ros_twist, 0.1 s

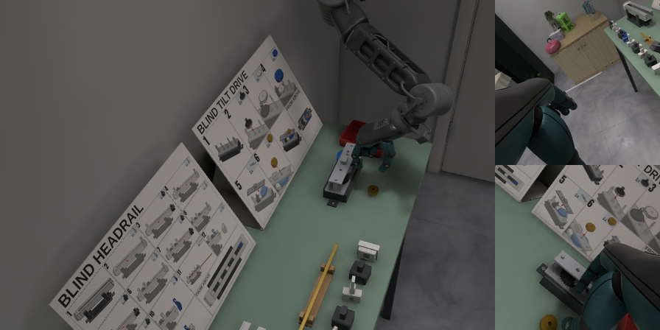R 493 -354 907, 0 0 -100, -5 -100 0, 23, tips 15 21 124, 15 73 125, 6 43 73, -10 40 66. L 457 -51 1116, 0 0 -100, -100 0 0, 96, tips 15 12 123, 21 -106 124, 4 -106 125, -13 -107 122. Camera 1472 -329 1796, -70 -24 -67, -25 96 -8

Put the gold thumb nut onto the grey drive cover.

right_twist: {linear: {x: 0.011, y: 0.026, z: -0.115}, angular: {x: -0.02, y: -0.03, z: 0.13}}
right_gripper: {position: 0.023}
right_thumb: {thumb_x: 0.000, thumb_y: 0.000, thumb_z: 0.000}
right_index: {index_x: 0.000, index_y: 0.000, index_z: 0.000}
right_middle: {middle_x: -0.001, middle_y: -0.001, middle_z: 0.010}
right_ring: {ring_x: 0.000, ring_y: 0.000, ring_z: 0.000}
left_twist: {linear: {x: 0.000, y: -0.001, z: 0.000}, angular: {x: 0.00, y: 0.00, z: 0.00}}
left_gripper: {position: 0.096}
left_thumb: {thumb_x: 0.000, thumb_y: 0.000, thumb_z: 0.000}
left_index: {index_x: 0.000, index_y: 0.000, index_z: 0.000}
left_middle: {middle_x: 0.000, middle_y: 0.000, middle_z: 0.000}
left_ring: {ring_x: 0.000, ring_y: 0.000, ring_z: 0.000}
